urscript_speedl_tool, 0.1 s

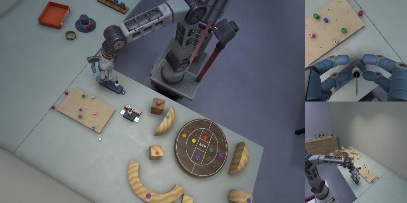R -162 886 526, -35 92 -18, -47 0 88, 23, tips 18 -20 131, 18 20 130, -18 20 130, -18 -20 130. Base. Camera 1781, 11 91 41, 99 -12 0

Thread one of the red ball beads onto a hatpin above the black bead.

speedl(in_tool([0.170, -0.022, 0.040, -0.07, 0.08, 0.16]), a=5)
rq_move(208)
set_thumb([0.000, 0.000, 0.000])
set_index([0.000, 0.000, 0.000])
set_middle([0.000, 0.000, 0.000])
set_ring([0.000, 0.000, 0.000])
set_base([0.000, 0.000, 0.00])
